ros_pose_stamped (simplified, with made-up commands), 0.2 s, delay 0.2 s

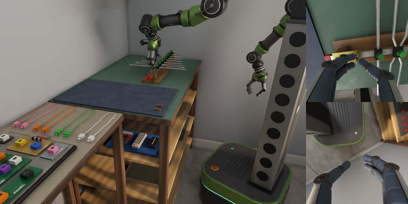R 103 -221 673, 12 0 -99, 99 0 12, 30, tips 0 -24 146, 12 23 147, -12 23 147. L 541 274 892, 0 0 -100, 18 -98 0, 7, tips 0 13 145, 12 -12 147, -12 -11 146. Base. Camera -303 1271 1260, 59 -69 -42, -76 -65 0
right_pose: {position: {x: 0.1030, y: -0.2211, z: 0.6735}, orientation: {x: 0.705, y: 0.707, z: 0.043, w: 0.043}}
right_gripper: {position: 0.0301}
right_thumb: {thumb_x: 0.0000, thumb_y: -0.0239, thumb_z: 0.1455}
right_index: {index_x: 0.0115, index_y: 0.0233, index_z: 0.1469}
right_middle: {middle_x: -0.0115, middle_y: 0.0233, middle_z: 0.1469}
left_pose: {position: {x: 0.5408, y: 0.2743, z: 0.8924}, orientation: {x: -0.996, y: -0.091, z: 0.001, w: 0.001}}
left_gripper: {position: 0.0070}
left_thumb: {thumb_x: 0.0000, thumb_y: 0.0126, thumb_z: 0.1451}
left_index: {index_x: 0.0115, index_y: -0.0116, index_z: 0.1466}
left_middle: {middle_x: -0.0115, middle_y: -0.0114, middle_z: 0.1464}
base: {forward: 0.0000, left: 0.0000, turn_left: 0.000}

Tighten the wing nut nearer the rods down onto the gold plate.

right_gripper: {position: 0.0300}
right_thumb: {thumb_x: 0.0000, thumb_y: -0.0244, thumb_z: 0.1462}
left_pose: {position: {x: 0.5417, y: 0.2741, z: 0.8781}, orientation: {x: -0.995, y: -0.095, z: 0.001, w: 0.001}}
left_gripper: {position: 0.0002}
left_thumb: {thumb_x: 0.0000, thumb_y: 0.0091, thumb_z: 0.1451}
left_index: {index_x: 0.0115, index_y: -0.0071, index_z: 0.1466}
left_middle: {middle_x: -0.0115, middle_y: -0.0074, middle_z: 0.1464}
